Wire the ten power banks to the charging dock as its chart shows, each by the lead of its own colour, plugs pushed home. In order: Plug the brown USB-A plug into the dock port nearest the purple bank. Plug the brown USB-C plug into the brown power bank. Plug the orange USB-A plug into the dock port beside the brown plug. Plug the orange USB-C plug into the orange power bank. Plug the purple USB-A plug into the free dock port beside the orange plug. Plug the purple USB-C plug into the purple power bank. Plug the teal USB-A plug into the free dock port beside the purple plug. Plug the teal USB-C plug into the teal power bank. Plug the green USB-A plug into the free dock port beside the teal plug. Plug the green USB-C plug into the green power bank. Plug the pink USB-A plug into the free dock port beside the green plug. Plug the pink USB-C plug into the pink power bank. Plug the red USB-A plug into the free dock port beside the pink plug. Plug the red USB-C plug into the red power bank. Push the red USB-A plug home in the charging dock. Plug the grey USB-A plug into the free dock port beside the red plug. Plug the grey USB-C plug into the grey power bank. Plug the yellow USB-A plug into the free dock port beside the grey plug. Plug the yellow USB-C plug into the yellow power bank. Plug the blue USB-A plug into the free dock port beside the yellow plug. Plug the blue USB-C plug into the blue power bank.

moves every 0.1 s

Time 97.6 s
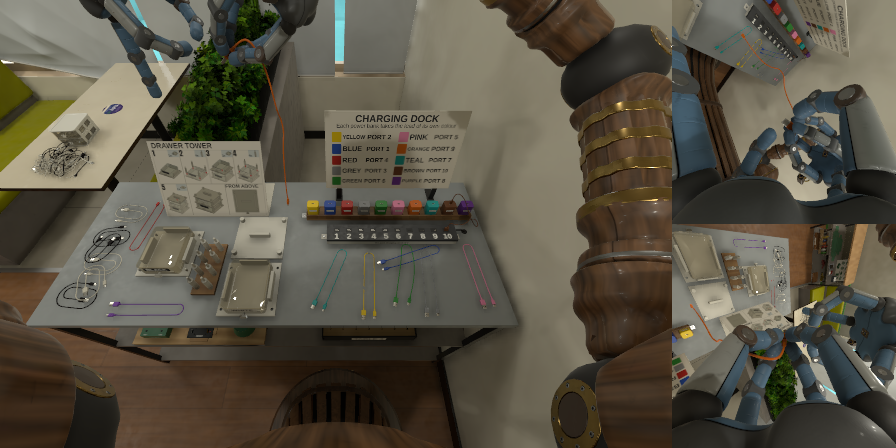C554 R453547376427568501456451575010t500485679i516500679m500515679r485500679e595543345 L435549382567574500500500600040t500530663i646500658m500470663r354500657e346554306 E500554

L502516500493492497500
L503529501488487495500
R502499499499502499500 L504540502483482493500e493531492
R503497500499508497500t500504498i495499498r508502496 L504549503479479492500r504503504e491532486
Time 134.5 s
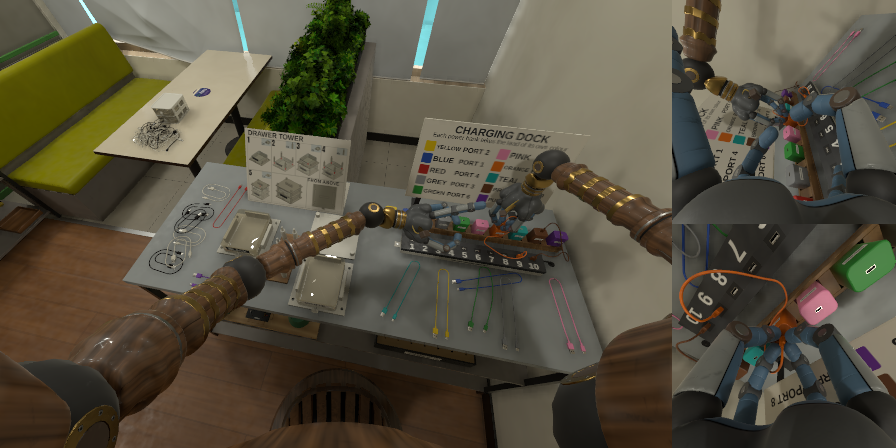C554 R649695391505600502517497598023t500475679i520500677m500518678r478499677e652596288 L591671366598514487484520403030t500524663i646500657m500475663r354500658e436647315 E500554

R499486499i519500502m500520501r484501502 L450510483525511513500t500494497i495500504m500510494r505500504e454485514
R500478499i509500501e502488503 L450510483526513512500t500499500i500500501m500501499r499500500e457482514
R500469499m500503500r498500500e504483502 L451510484525515512500t500496498i497500503m500506497r503500503e461479513
R499459497e506479499 L452507485525516512500t500501502i503500498m500497503r497500498e466477513
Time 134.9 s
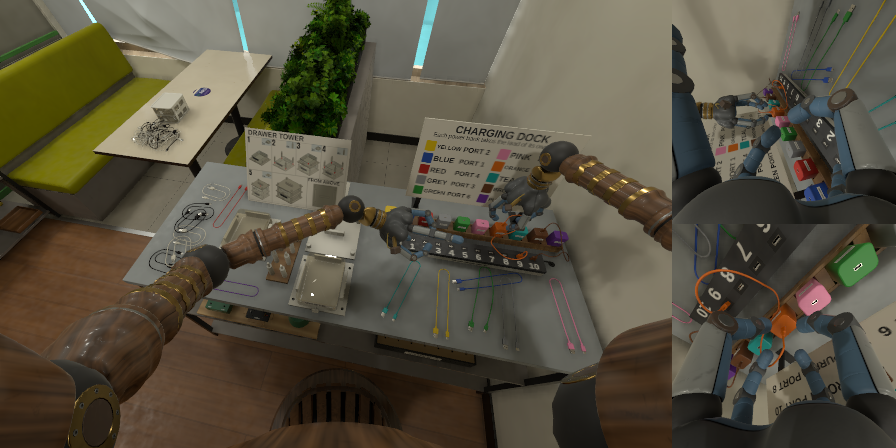C554 R650686391505600502517497598056t500463679i538500679m500538679r462500679e654591287 L570677359591537481464550421021t500521661i644500659m500480660r355500659e416641319 E500554

R498451494e507477496 L452506485524518511500t500499500i500500501m500502500r501500501e468477512
R497443490e509473493 L452504485523519510500t500502502i502500498m500497503r498500498e471476512
R497438487e509470491 L453503486523520509500t500501501e473475511
R493436486499499501500e508469492 L454501487522521509500e475473511
